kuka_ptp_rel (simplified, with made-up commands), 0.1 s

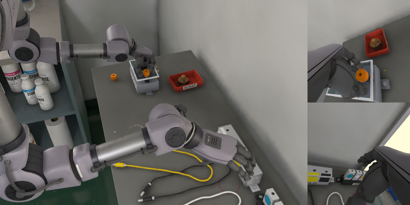R joints -7 3 105 159 50 -141, 493 -220 184, 30 -2 -95, 84 -47 27, 96, tips 15 -12 123, 26 105 124, 5 106 125, -16 106 122, -40 102 103. L joints -10 8 91 -13 -49 38, 409 366 98, -1 -2 -100, -88 -47 1, 22, tips 15 -21 124, 23 -72 125, 5 -44 74, -11 -40 66, -27 -38 59. Torso joints 761. Base. Camera 207 -662 838, 16 73 -66, 97 -26 -5

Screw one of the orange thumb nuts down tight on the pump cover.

L: PTP_REL {A1 2.17, A2 -2.17, A3 -2.56, A4 -6.31, A5 -5.84, A6 11.42}
L: GRIP(22.3)
